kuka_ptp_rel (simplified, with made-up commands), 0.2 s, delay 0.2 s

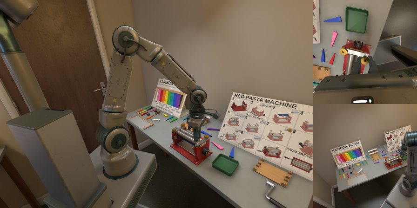R joints 26 17 -33 126 14 41 -148, 281 -313 930, 0 0 -100, -98 18 0, 22. Torso joints 491. Base. Camera -308 -415 1371, 82 42 -38, 41 -91 -13

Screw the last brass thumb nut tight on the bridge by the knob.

PTP_REL {A1 0.74, A2 0.67, A3 0.53, A4 0.56, A5 0.70, A6 -1.14, A7 -1.37}
GRIP(0.0)
